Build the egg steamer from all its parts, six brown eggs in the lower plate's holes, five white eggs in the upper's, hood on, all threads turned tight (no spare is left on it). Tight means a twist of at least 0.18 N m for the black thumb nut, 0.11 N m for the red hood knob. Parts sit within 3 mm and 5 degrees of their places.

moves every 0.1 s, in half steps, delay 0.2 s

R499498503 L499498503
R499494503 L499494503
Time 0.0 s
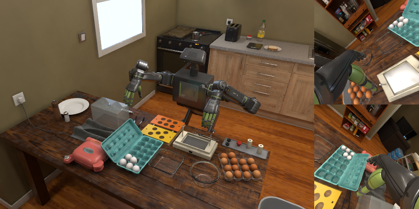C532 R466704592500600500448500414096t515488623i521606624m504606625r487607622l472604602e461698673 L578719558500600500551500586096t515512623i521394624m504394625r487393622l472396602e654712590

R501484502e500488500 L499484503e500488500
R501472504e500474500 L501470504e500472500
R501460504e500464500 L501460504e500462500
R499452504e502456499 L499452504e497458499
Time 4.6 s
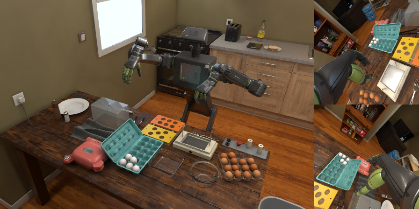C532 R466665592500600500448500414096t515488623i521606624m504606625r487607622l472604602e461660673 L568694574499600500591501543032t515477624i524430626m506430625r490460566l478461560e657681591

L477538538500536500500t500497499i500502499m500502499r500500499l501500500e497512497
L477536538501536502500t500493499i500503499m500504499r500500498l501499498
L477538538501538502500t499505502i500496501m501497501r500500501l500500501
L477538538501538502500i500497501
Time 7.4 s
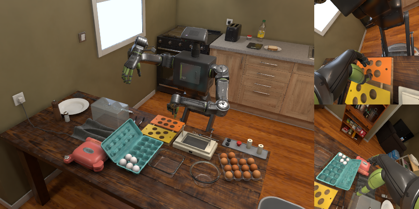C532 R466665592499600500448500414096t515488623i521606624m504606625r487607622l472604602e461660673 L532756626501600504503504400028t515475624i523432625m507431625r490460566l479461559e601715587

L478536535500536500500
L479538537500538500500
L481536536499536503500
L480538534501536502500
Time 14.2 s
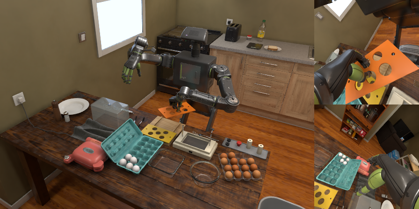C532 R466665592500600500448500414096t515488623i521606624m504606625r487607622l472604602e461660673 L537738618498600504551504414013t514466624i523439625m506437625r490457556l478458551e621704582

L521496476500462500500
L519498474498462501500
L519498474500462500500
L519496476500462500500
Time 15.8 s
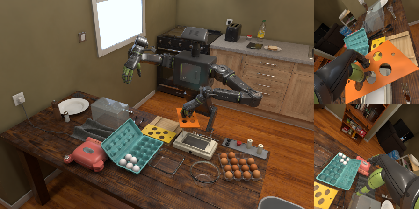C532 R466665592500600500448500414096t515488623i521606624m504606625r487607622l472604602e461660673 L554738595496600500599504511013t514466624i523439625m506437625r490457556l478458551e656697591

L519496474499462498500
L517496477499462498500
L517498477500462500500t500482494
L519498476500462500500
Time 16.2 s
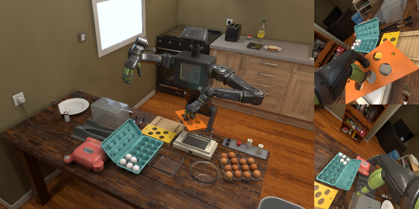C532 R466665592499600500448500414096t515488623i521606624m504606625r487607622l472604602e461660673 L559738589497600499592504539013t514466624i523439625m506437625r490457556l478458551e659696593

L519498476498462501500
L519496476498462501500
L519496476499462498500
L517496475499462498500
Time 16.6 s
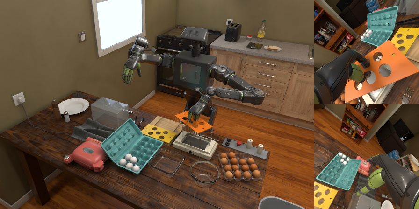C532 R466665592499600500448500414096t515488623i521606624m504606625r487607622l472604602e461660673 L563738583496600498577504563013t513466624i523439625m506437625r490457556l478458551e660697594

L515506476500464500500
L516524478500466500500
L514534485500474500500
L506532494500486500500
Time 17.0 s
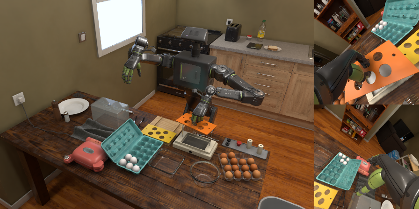C532 R466665592499600500448500414096t515488623i521606624m504606625r487607622l472604602e461660673 L567739577497600497557504582013t513466624i523439625m506437625r490457556l478458551e659698593

L503522501
Lt503482494
hold
L499496503
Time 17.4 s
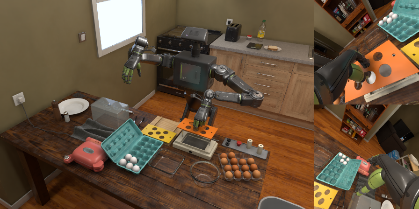C532 R466665592499600500448500414096t515488623i521606624m504606625r487607622l472604602e461660673 L568746576497600497549504587013t513466624i523439625m506437625r490457556l478458551e659701593

hold
hold
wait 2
L499496504
hold
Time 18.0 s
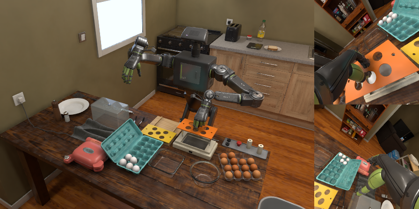C532 R466665592499600500448500414096t515488623i521606624m504606625r487607622l472604602e461660673 L568746576498600497549504587013t514467624i523439625m506438624r490457556l478458551e658701593

hold
L499498503
hold
L498500501500498500500
L497504499502496499500
L497510499
L500516500e497498499
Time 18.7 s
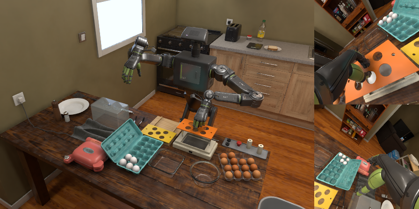C532 R466665592499600500448500414096t515488623i521606624m504606625r487607622l472604602e461660673 L568746576498600498548503588013t514467624i523439625m506438624r490457556l478458551e658701593

L500516500e500500500
L501512502
L499506504
hold
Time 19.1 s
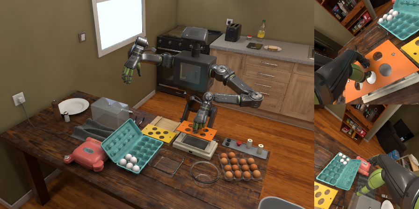C532 R466665592499600500448500414096t515488623i521606624m504606625r487607622l472604602e461660673 L568750575498600498548503588013t514467624i523439625m506438624r490457556l478458551e657702593

L499498503
hold
L501498502
L501500504502500499500
L501504504503500501500
L501508502
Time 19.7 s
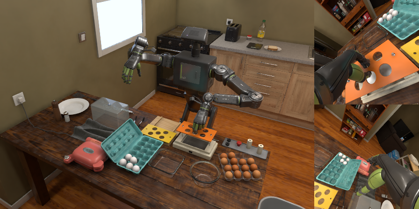C532 R466665592499600500448500414096t515488623i521606624m504606625r487607622l472604602e461660673 L567751575498600498548503588013t514467624i523439625m506438624r490457556l478458551e657702593

L501508502
L501504502
hold
hold
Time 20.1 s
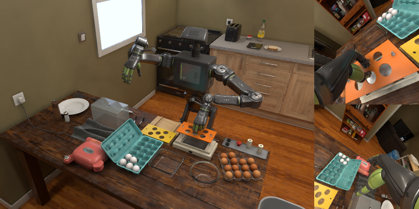C532 R466665592499600500448500414096t515488623i521606624m504606625r487607622l472604602e461660673 L568753575497600499548502588013t514467624i523439625m506438624r490457556l478458551e658703594

hold
L499506503
L499518503
L499528503
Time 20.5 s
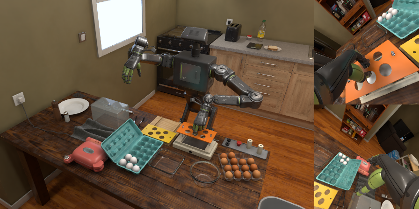C532 R466665592499600500448500414096t515488623i521606624m504606625r487607622l472604602e461660673 L568753575497600499548502588013t514467624i523439625m506438624r490457556l478458551e658703594

L501534502497498499500
L501538502
L499540504
L501538504
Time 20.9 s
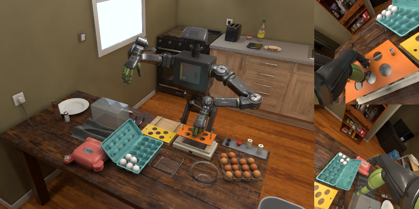C532 R466665592499600500448500414096t515488623i521606624m504606625r487607622l472604602e461660673 L568760575498600498547503588013t514467624i523439625m506438624r490457556l478458551e657706594

L501536502
L499526503
L499516503
L499506503
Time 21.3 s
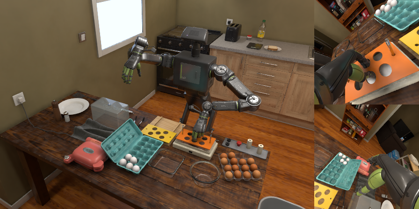C532 R466665592499600500448500414096t515488623i521606624m504606625r487607622l472604602e461660673 L568769575498600498547503588013t514467624i523439625m506438624r490457556l478458551e656710595

hold
L501496502
hold
R499500504 Lt501486495i500506498m500507497
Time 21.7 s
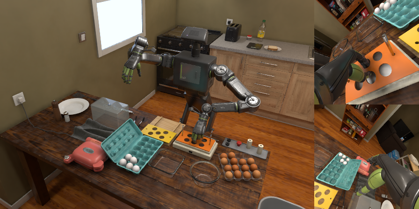C532 R466665592499600500448500414096t515488623i521606624m504606625r487607622l472604602e461660673 L567771576498600498547503588013t514467624i523439625m506438624r490457556l478458551e656710595

R493506511500498500500 Lt500495498i500502499m500502499
R485518518500496500500 Lt500501500i500499500m500499500
R474536530500494500500 Lt500503500i500497500m500497500
R464552542499492498500 Lt500505500i500495500m500495500
R453566554499488498500 L499494503t501507500i500493500m500493500r500500503l500502504
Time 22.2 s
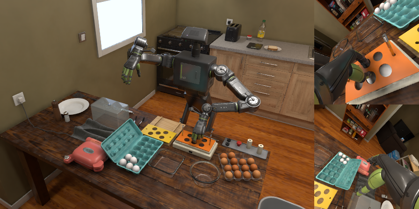C532 R464668594499600501450500413096t515488623i521606624m504606625r487607622l472604602e457664677 L568771575498600498547503588016t514468624i523438625m506436625r490457556l478458551e656710595

R450572557498486501500 L499492503i501495500m500496500r500501504l500501503
R448574558498486501500 L501484502t501503500m500499500r500502507l501502506
R450574557500488500500 L501470502r500501504
R450574557502488499500 L501444502r500499504l500500503e503472490
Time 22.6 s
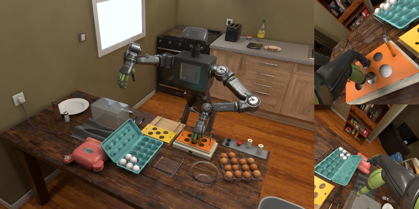C532 R454683605499600500458499409096t515488623i521606624m504606625r487607622l472604602e447676693 L567770575498600498547503588029t514475624i523431625m506430625r490458559l478459554e657710595

R450574557500486500500 L503418501r500500502l500500502
R451574555499486498500 L509404497500498500500r500500502l500500502
R452574557499488498500 L518398490500492500500i500500501m500500501
R455568554500488500500 L536412477502482499500r500501501
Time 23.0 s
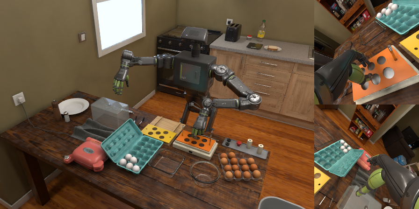C532 R443700617499600500467500406096t515488623i521606624m504606625r487607622l472604602e444685711 L568756575498600498547503588029t515475624i524431625m506431625r490459564l478460558e658703594

R461560545500490500500 L555432464502472499500r500501501
R473544533500494500500 L565460456502464499500
R484524520500496500500 L569482455501464497500r500500501
R493510509 L570492452501464497500
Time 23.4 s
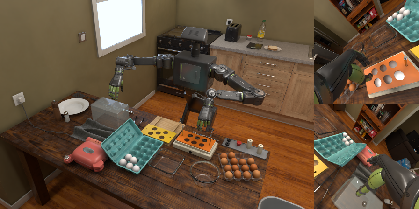C532 R434715628500600500475500403096t515488623i521606624m504606625r487607622l472604602e444690724 L576739570498600498532502595029t515475624i524431626m506431626r490460565l478460559e663696596

L570496452500464500500
L570498452500462500500
L571500454500462500500
L569500455501464497500
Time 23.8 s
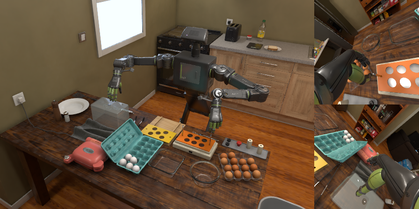C532 R432717629500600500476500403096t515488623i521606624m504606625r487607622l472604602e444690725 L592738559499600499505501600029t515475624i524431626m506431626r490460566l478460559e670693601

L569502455501464497500e514486510
L568514453500462500500
L563530457500466500500
L550552468499474498500
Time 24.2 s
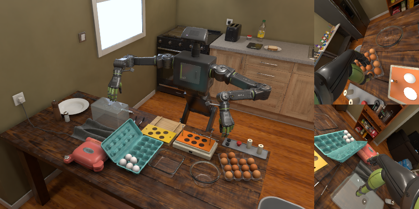C532 R432717629500600500476500403096t515488623i521606624m504606625r487607622l472604602e444690725 L607739549500600500477500597029t515475624i524431626m506431626r490460566l478460559e673691603

L535566479499482498500
L516556490500490500500
L506536498
L501516502
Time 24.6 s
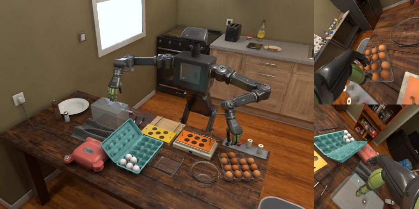C532 R432717629500600500476500403096t515488623i521606624m504606625r487607622l472604602e444690725 L617751543500600500460500592029t515475624i524431626m506431626r490460566l478460559e673694603

hold
hold
hold
hold
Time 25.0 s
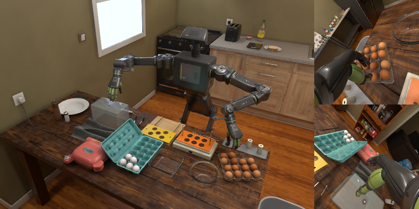C532 R432717629500600500476500403096t515488623i521606624m504606625r487607622l472604602e444690725 L617754542500600500460500591029t515475624i524431626m506431626r490460566l478460559e673694603

hold
R501496504
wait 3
B501499503
B504495513
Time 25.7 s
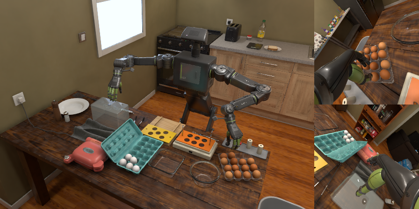C532 R432717629500600500476500403096t515488623i521606624m504606625r487607622l472604602e444690725 L617754542500600500460500591029t515475624i524431626m506431626r490460566l478460559e673694603

B508491528
B512486542
L496498501 B515482554
B518479563
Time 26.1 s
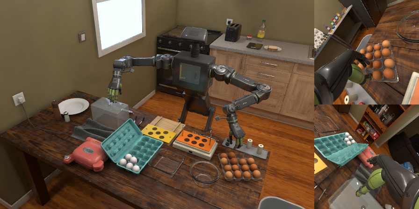C532 R434716618500600500483500401096t515488623i521606624m504606625r487607622l472604602e438690714 L624754545500600500453500588029t515475624i524431626m506431626r490460566l478460559e675694610

B520477569
B521476574
B521476573
B521477570
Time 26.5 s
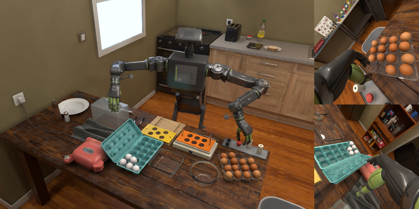C532 R439717588500600500504500400096t515488623i521606624m504606625r487607622l472604602e424690683 L640754555500600500436500577029t515475624i524431626m506431626r490460566l478460559e677694629

B519479565
B516482556
R504496505 B512486545
B508490531
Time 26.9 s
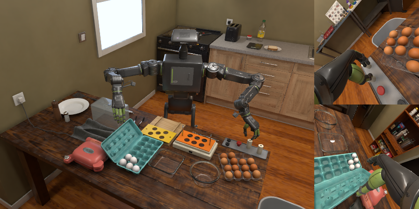C532 R451717560500600500523500403096t515488623i521606624m504606625r487607622l472604602e418690651 L654754568500600500422500563029t515475624i524431626m506431626r490460566l478460559e677694648

B504495516
hold
hold
hold
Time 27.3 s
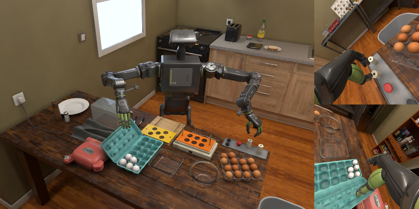C532 R456717553500600500529500404096t515488623i521606624m504606625r487607622l472604602e417690641 L659754573500600500418500558029t515475624i524431626m506431626r490460566l478460559e676694654

hold
hold
hold
hold
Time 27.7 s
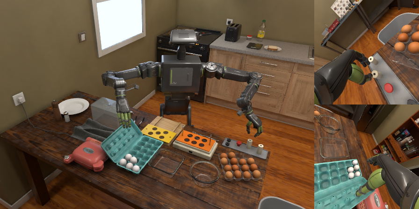C532 R456717553500600500529500404096t515488623i521606624m504606625r487607622l472604602e417690642 L659754573500600500418500558029t515475624i524431626m506431626r490460566l478460559e676694654

hold
L501488502t500506501i500494500m500494500
L501484502t500508501i500493500m500493500
L500498506500502500500t500507500
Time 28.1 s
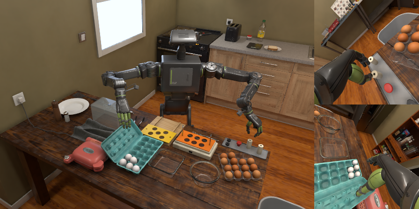C532 R456717553500600500529500404096t515488623i521606624m504606625r487607622l472604602e417690642 L659753573500600500418500558031t515476624i524430626m506430626r490460566l478460559e676694654

L502520512500506500500
L503542516500508500500
L503552516500508500500
L502544512
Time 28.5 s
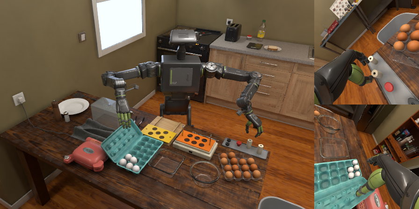C532 R456717553500600500529500404096t515488623i521606624m504606625r487607622l472604602e417690642 L659757574500600500421500561043t514483624i524424626m506424626r490460566l478460559e676694656

L502526506
L499512504
L499502503
hold
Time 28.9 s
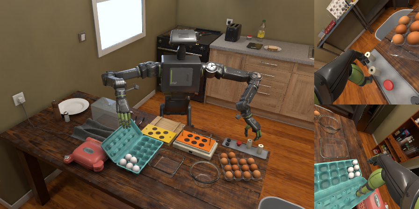C532 R456717553500600500529500404096t515488623i521606624m504606625r487607622l472604602e417690642 L660765576500600500422500562044t514483624i524424626m506424626r490460566l478460559e676695656

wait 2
L500504500
L500512500498502501500
L501522502
L501528502
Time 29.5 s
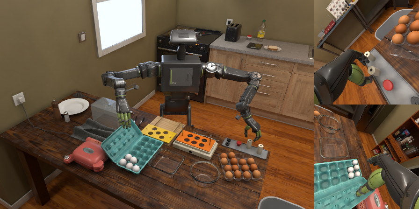C532 R456717553500600500529500404096t515488623i521606624m504606625r487607622l472604602e417690642 L659766576500600500422500563044t514483624i524424626m506424626r490460566l478460559e676696656

L499524503
L499516503
L499508503
hold
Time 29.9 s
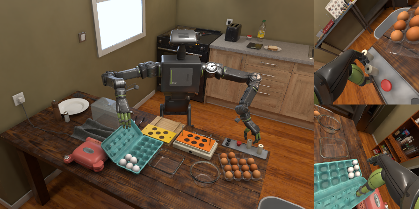C532 R456717553500600500529500404096t515488623i521606624m504606625r487607622l472604602e417690642 L660771576500600500422500563044t514483624i524424626m506424626r490460566l478460559e676697655

hold
Lt501494500i500506500m500506500
hold
Li500507500m500506500
Lt500496500i500507499m500506499
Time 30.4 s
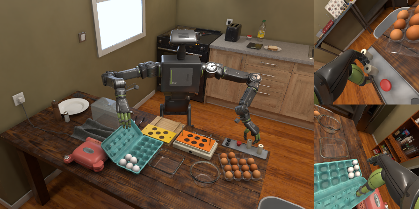C532 R456717553500600500529500404096t515488623i521606624m504606625r487607622l472604602e417690642 L659772576500600500422500563034t515478624i524429626m506429626r490460566l478460559e676698655

Lt500496500i500507500m500506500
Li500506500m500506500
Lt500501500i499500500m500505500
Lm500506500
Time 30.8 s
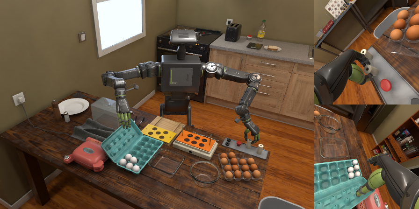C532 R456717553500600500529500404096t515488623i521606624m504606625r487607622l472604602e417690642 L659772576500600500422500563026t515476625i524435626m506435626r490460566l478460559e676698655

Lt500496499i500504499m500502499
Lt501488498i500508499m500503499r500500498l501500499
Lt501486497m500502498r500500497l501500497
Lt501486497i499507498m500504498
